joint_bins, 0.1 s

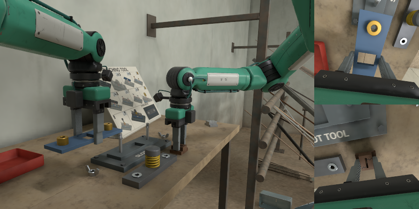R joints 45 26 -75 102 -130 91 -122, 482 -65 27, 0 0 -100, 21 -98 0, 30. L joints 63 46 -82 106 68 -84 -18, 539 220 104, 1 0 -100, -98 -21 -1, 58. Torso joints 753. Base. Camera 41 507 274, 68 -72 -16, -73 -69 1

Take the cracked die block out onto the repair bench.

128 128 128 128 128 128 128 45 128 128 128 128 128 128 128 110 128 128 128 128
